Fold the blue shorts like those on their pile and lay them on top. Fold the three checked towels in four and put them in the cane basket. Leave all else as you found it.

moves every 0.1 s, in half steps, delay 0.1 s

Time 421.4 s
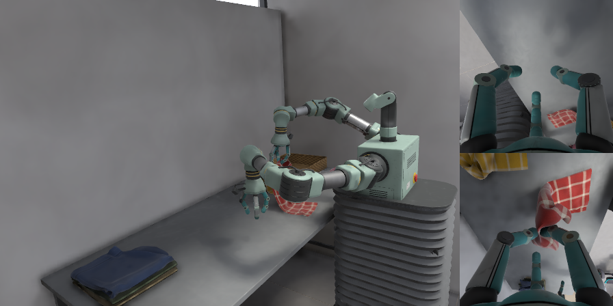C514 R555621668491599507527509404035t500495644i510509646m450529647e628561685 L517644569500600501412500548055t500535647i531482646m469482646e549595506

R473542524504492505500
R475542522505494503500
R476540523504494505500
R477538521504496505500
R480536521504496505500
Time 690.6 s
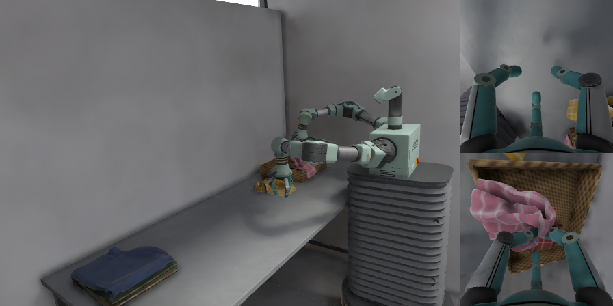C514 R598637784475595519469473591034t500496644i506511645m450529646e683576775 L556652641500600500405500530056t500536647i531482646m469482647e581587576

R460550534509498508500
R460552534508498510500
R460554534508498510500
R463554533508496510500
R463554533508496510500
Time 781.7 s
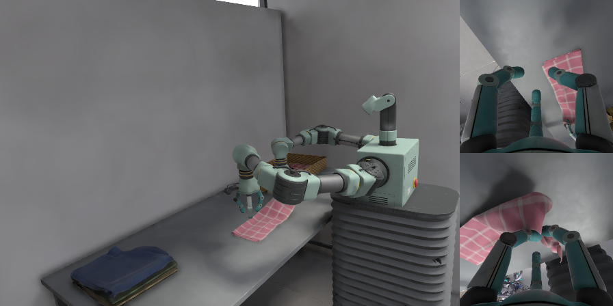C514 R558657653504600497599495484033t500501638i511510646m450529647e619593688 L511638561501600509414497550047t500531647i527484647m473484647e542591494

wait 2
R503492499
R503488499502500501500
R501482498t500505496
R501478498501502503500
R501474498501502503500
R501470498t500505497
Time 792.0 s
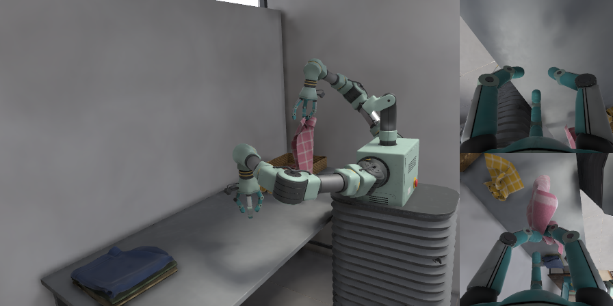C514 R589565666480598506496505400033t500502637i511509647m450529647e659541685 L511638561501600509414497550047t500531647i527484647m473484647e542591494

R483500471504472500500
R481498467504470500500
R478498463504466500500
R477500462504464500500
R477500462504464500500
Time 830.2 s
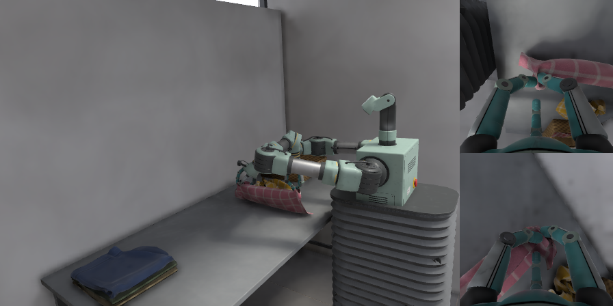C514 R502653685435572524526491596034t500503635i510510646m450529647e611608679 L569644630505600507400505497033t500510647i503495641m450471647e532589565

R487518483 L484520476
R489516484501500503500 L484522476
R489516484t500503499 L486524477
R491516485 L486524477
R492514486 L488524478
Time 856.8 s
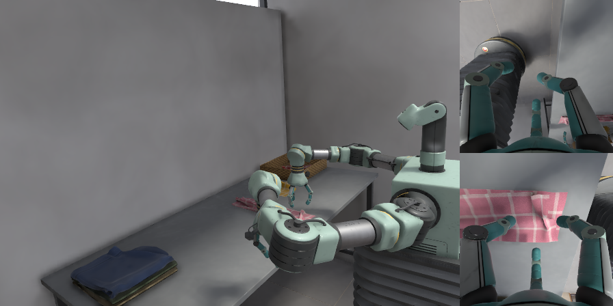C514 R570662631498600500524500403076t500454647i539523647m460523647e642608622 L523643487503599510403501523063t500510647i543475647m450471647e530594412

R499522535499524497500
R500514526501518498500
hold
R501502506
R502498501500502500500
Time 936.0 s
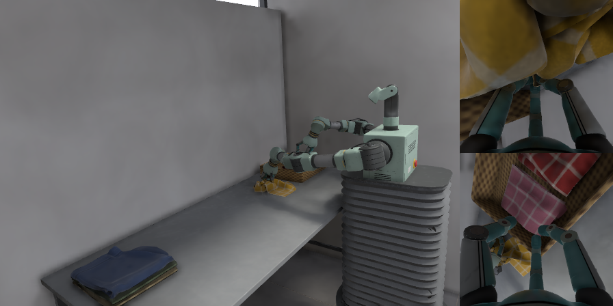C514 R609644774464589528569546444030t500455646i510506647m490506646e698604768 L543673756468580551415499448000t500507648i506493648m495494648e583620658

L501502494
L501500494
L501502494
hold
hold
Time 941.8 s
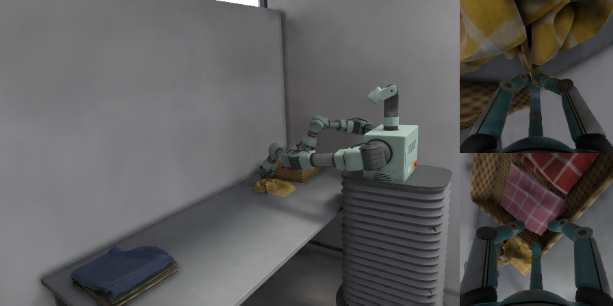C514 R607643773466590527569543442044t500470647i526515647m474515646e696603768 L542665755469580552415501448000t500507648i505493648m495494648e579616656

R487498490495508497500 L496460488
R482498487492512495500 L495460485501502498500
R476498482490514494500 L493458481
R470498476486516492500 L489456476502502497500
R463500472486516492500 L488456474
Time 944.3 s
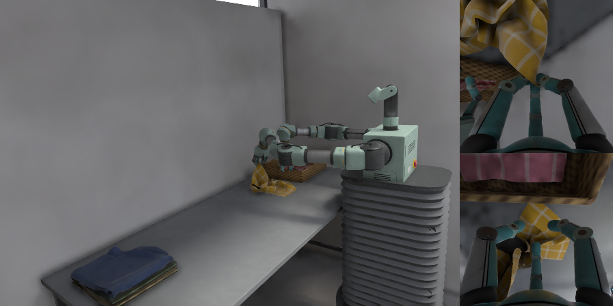C514 R575656751498600503537503407044t500470647i526515647m474515646e647602741 L532639735476580556414509450000t500507648i505493648m495494648e563603635

R501498498
hold
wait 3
L503498499
R505496496 L503498502
hold
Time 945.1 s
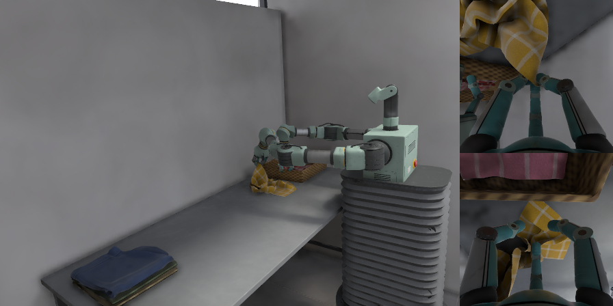C514 R574656751497600503537503407044t500470647i526515647m474515646e646602741 L532639735476580556414509450000t500507648i505493648m495494648e563603635

hold
hold
hold
hold
hold
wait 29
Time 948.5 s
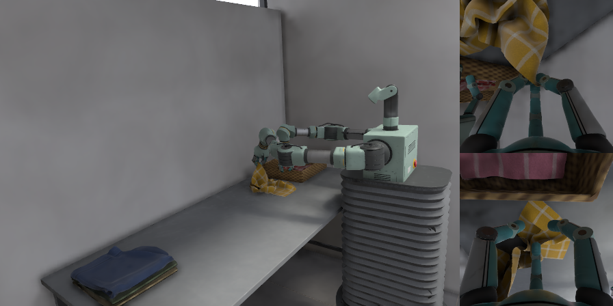C514 R575656750497600503537503407044t500470647i526515647m474515646e647602741 L532639736476580556414509450000t500507648i505493648m495494648e564603635

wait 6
Rm484510501
Rm479513502
Rm479513501
Rm478512498
Rm478512496
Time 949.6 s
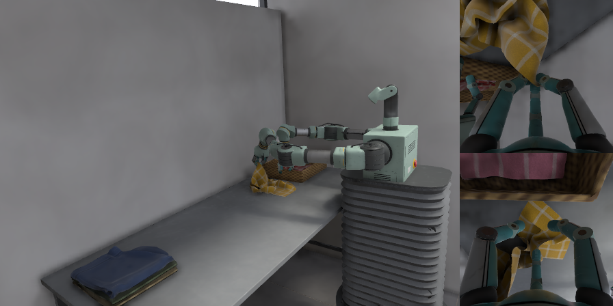C514 R575656750497600503537503407063t500470647i526515647m450529648e647602741 L532639736476580556414509450000t500507648i505493648m495494648e564603635

Rm480511495
Rm485509496
Rm489506497
Rm492505498
Rm493504498
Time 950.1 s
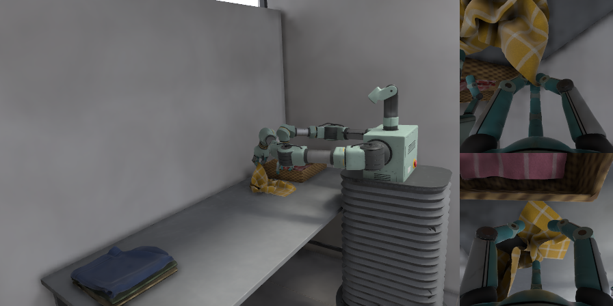C514 R575656750497600503537503407081t500470647i526515647m426543643e647602741 L532639736476580556414509450000t500507648i505493648m495494648e564603635

Rm493504497
Rm493504497
Rm493504497
Rm495503497
hold
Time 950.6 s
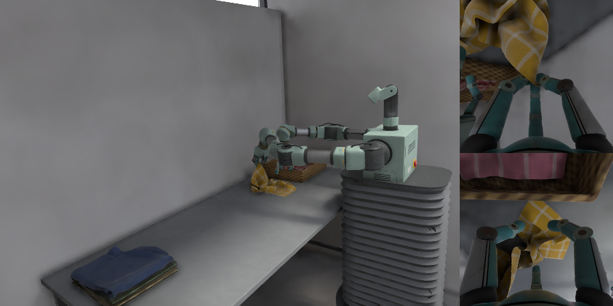C514 R575656750497600503537503407090t500470646i526515647m415549638e647602741 L532639736476580556414509450000t500507648i505493648m495494648e564603635

R504500498
R503504499
R501514498498500499500
R500524500
R499534497498500496500
R499540497498500496500
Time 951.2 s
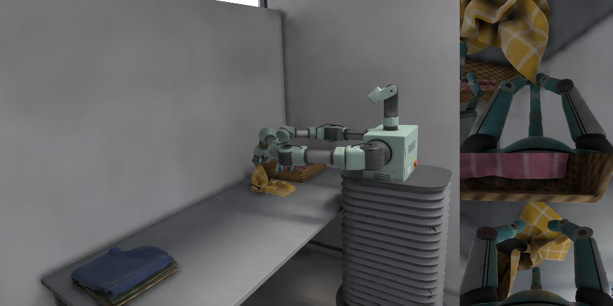C514 R574660751498600502537502407090t500470646i526515647m415549637e646604740 L532639736476580556414509450000t500507648i505493648m495494648e564603635

R499544497498500496500
R501544498
R503544499498500499500
R504544498
R504542498
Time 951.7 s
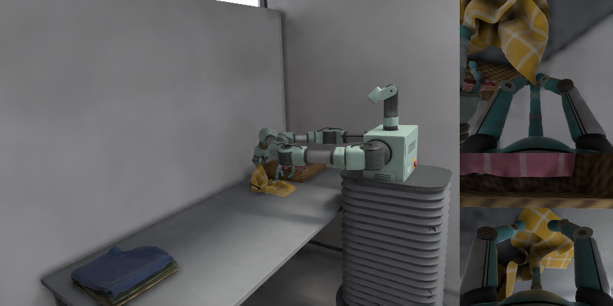C514 R574669751500600500537500407090t500470646i526515647m415549637e644609737 L532639736476580556414509450000t500507648i505493648m495494648e564603635

R505534496
R504526498
R506514499
hold
hold
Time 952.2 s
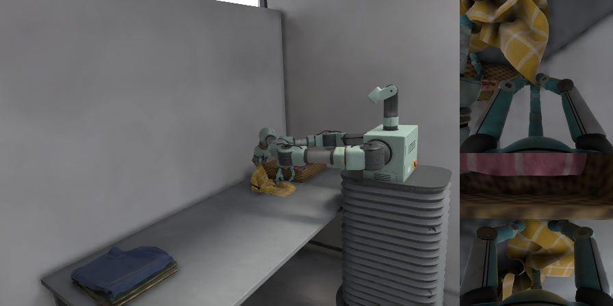C514 R574675751500600500537500407090t500470646i526515647m414549637e643613737 L532639736476580556414509450000t500507648i505493648m495494648e564603635

hold
R504498498
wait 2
R504502498
R504508498
R504514498
R504516498
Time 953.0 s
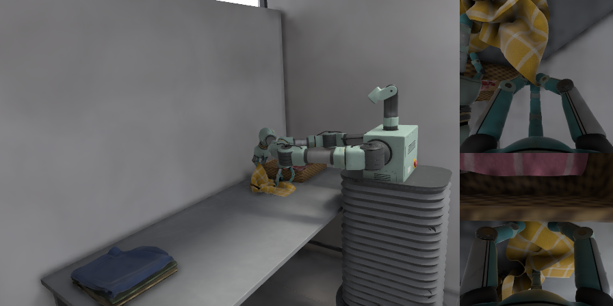C514 R574676751500600500537500407090t500470646i526515647m414549637e643614736 L532639736476580556414509450000t500507648i505493648m495494648e564603635

R504516498
R504516498
R504516498
R504512498
R504508498
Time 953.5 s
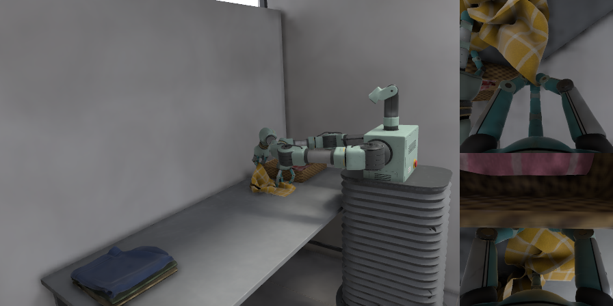C514 R574677751500600501537501407090t500470646i526515646m414549637e643614735 L532638735476579556414509450000t500507648i505493648m495494648e564603635

R504506498
hold
R507504497
hold
hold
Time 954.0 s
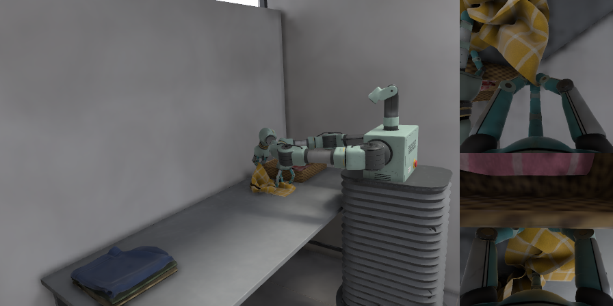C514 R574677751500600501537500407090t500470646i526515646m414549637e643614736 L532639736476580556414509450000t500507648i505493648m495494648e564603635

hold
hold
hold
hold
hold
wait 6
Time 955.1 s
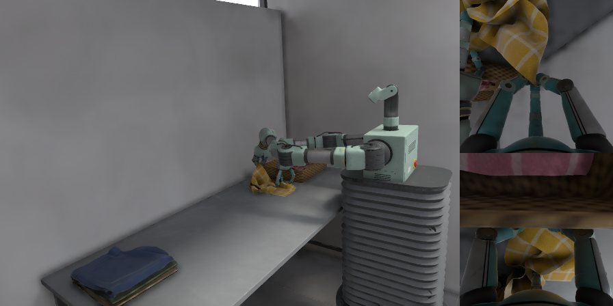C514 R574677751500600501537500407089t500470646i525515646m414549637e643614736 L532639736476580556414509450000t500507648i505493648m495494648e564603635

hold
hold
hold
hold
hold
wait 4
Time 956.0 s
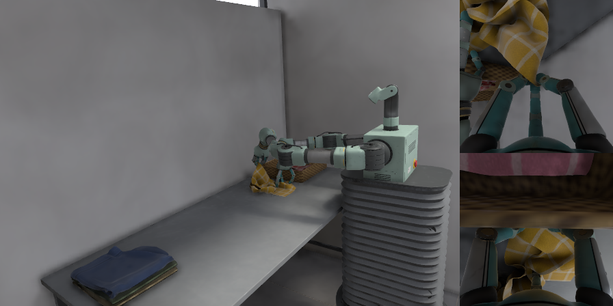C514 R574677751500600501537500407089t500470646i525515646m414549637e643614736 L532639736476580556414509450000t500507648i505493648m495494648e564603635

hold
hold
hold
hold
hold
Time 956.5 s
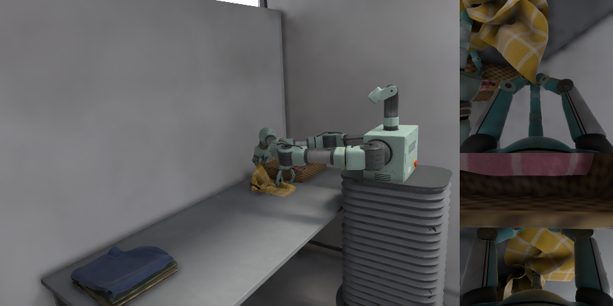C514 R574677751500600501537500407089t500470646i525515646m414549637e643614736 L532639736476580556414509450000t500507648i505493648m495494648e564603635

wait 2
Rt500512501i490494501
Rt500518499i487492498
Rt500519497i486492497
Rt500521494i485491495
Rt500515495i486492495
Ri487492495
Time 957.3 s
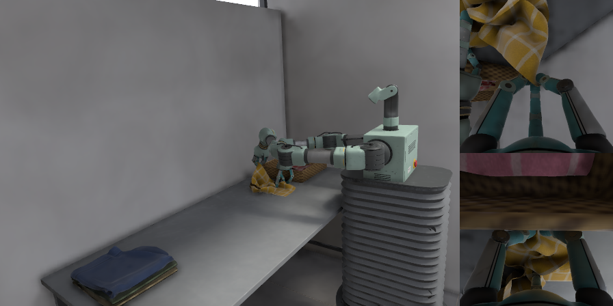C514 R574678751500600500537500407062t500494643i510507644m414549637e643615736 L532639736476580555414509450000t500507648i505493648m495494648e564603635

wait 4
Lm538525457
R504496498
R504492498
R503482495500502500500
R504470493i489492493
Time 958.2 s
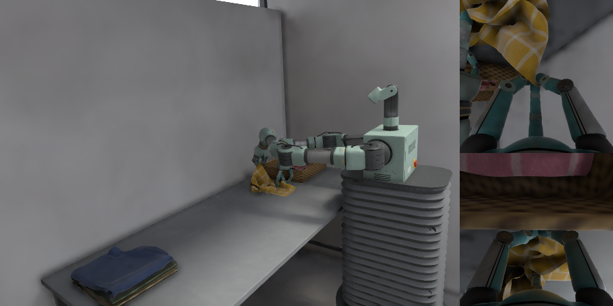C514 R574677751500600500537500407061t500494645i509507645m414549637e643614736 L532639736476580556414509450000t500507648i505493648m495494648e564603635

R504456493500504500500
R507450493499504502500
R506448490499504502500
R508448486501506503500
R511450483501506503500
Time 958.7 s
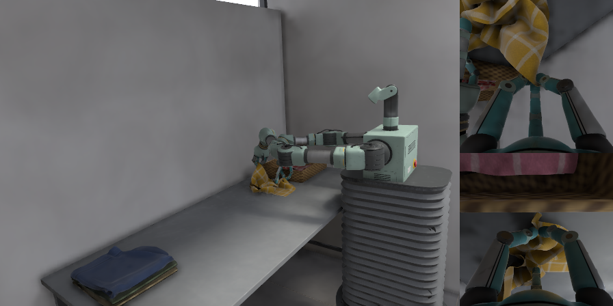C514 R574669750500600500535500406061t500494644i509507645m414549637e645609739 L532639736476580556414509450000t500507648i505493648m495494648e564603635

R514452481501508506500
R518452476501506506500
R518454471501506506500
R521456466501506506500
R522460464501508506500
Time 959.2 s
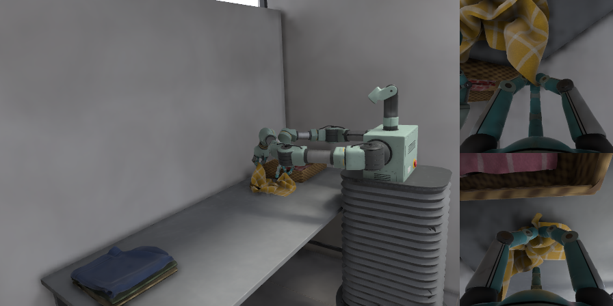C514 R576660745496600501530502405061t500494644i509507645m414549637e650606744 L532639736476580556414509450000t500507648i505493648m495494648e564603635

R521464466
R518470471501506503500
R514478478
hold
hold
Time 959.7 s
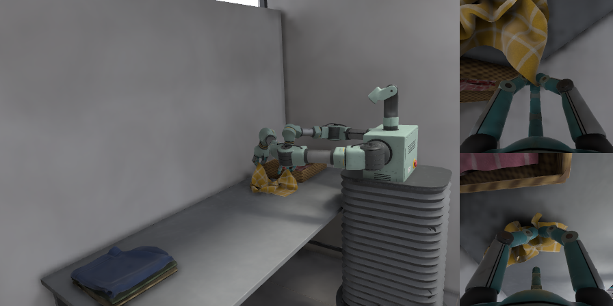C514 R579654740494600502526504404061t500494644i509507645m414549637e653604747 L532639736476580556414509450000t500507648i505493648m495494648e564603635

hold
hold
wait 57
R506492494499502502500 L504494498
R511486490499504502500 L503490499
R516478482499506502500 L504486500499498497500
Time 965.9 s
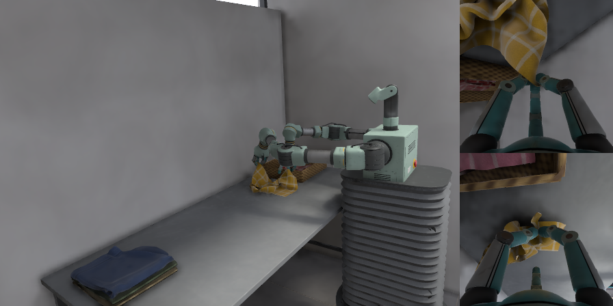C514 R580654739493600502526503403061t500494644i509507645m414549637e654604748 L532638736476580556414509450000t500507648i505492648m495494648e564603635

R520470475499508502500 L504480500
R526462467498510503500 L507476500499496497500
R531456462496512502500 L506470499499496497500
R535448456496514502500 L507466500499494497500
R538444451495516504500 L510462499499494494500
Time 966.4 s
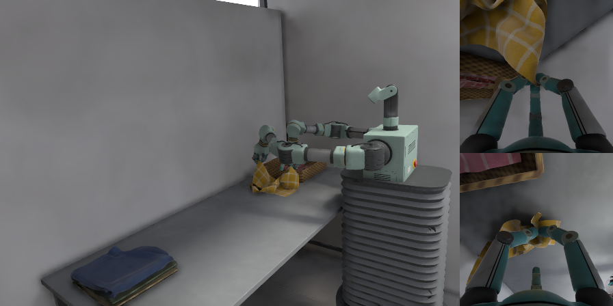C514 R585647733492600501519502402061t500494644i509507645m414549637e657601750 L533634736476580554415510448000t500507648i505493648m495494648e564600637

R541440446495516504500 L512462500499494494500
R542440444495516504500e512490507 L513460499499494494500
R542440444495516504500 L514460500499494494500
R543440442495518504500 L514460500499494494500
R543440442494518501500 L514458500499494494500
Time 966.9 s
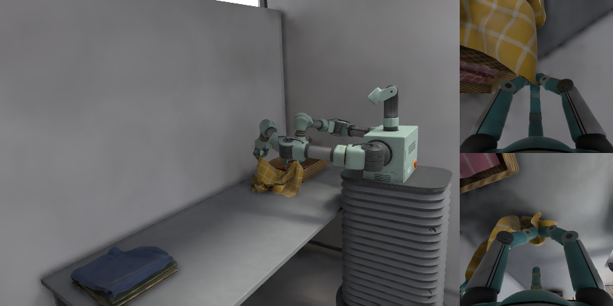C514 R593635722488599499507500400061t500494644i509507645m414549637e659598752 L535627736477582553418513444000t500507648i505493648m495494648e566595639

R543440442494518501500 L514456500500494496500
R542442441494518501500 L515456498500494496500
R543444439495518504500 L515458498500494496500
R543444439493518503500 L517458496499492494500
R543444439493520500500e494468491 L518456497499490494500
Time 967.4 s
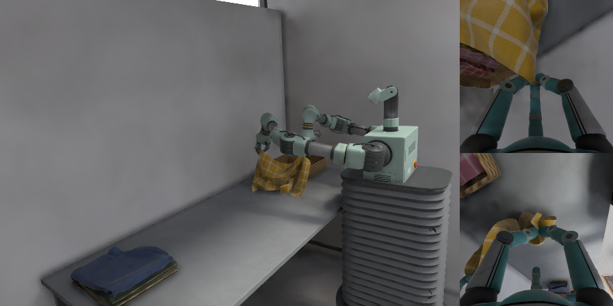C514 R601624710486599497494496400061t500494644i509507645m414549637e660593752 L537619737478583552421516441000t500507648i505493648m495494648e568589640

R543444439489522498500 L521456497497490493500
R543444439489522498500 L522456495499488494500
R543446439489522498500 L525456494499488494500
R543444439489522498500 L528458494499488494500
R542446437490522496500e486466482 L529454492500488493500
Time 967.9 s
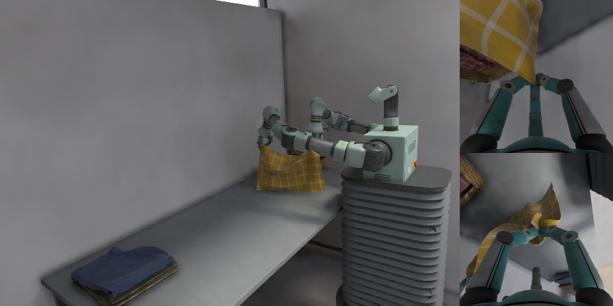C514 R609613698486599493479490403061t500495644i509507645m414549637e657588749 L541611736477584549427518434000t500507648i505493648m495494648e570583642

R543446435490522496500 L531456489500488493500
R543446435489522498500 L532452490500488493500
R543448435489522498500 L533454488499488494500
R540450440489522498500e487472480 L532456490499490494500
R537456445492520497500 L530460490499492494500
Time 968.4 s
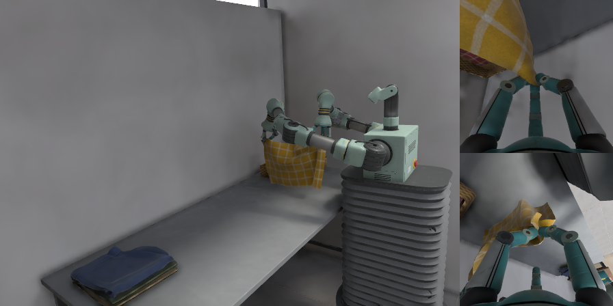C514 R617603686486598488464484408061t500495644i509507645m414549637e654581744 L547602734477586546433521429000t500507648i505493648m495494648e572576642

R531462454492518497500 L527466491499492494500
R528468459494514499500 L524470492499494494500
R523474467494510499500 L521478492498494496500
R518480476496508500500 L516482493499496497500
R510488485 L512488496
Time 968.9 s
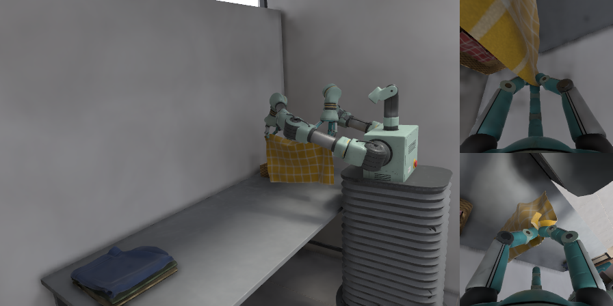C514 R622597678486598485455480413061t500495644i509507645m414549637e651577740 L551597733478587545437522425000t500507648i505493648m495494648e574572642

R505492492
hold
hold
hold
hold
